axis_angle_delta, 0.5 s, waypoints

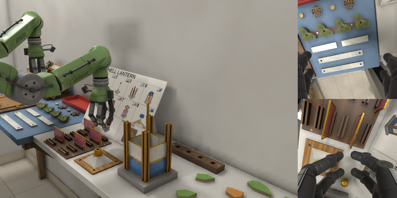R 521 -24 112, -1 -3 -100, 83 56 -2, 12, tips 18 -14 147, 18 14 147, -18 14 147, -18 -14 147. L 359 402 224, 0 0 -100, 0 -100 0, 126, tips 18 74 147, 18 -74 147, -18 -74 147, -18 74 147. Base. Camera 158 -1080 561, 45 84 -30, 88 -47 1

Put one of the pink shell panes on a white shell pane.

right position: -1.3 5.4 -2.7; rotation: 0.06 -0.05 -1.00 18.1; gripper: 1.2; thumb: 0.0 0.0 0.0; index: 0.0 -0.1 0.0; middle: 0.0 -0.1 0.0; ring: 0.0 0.1 0.0
left position: 0.0 0.0 0.0
base: 0.0 0.0 0.0
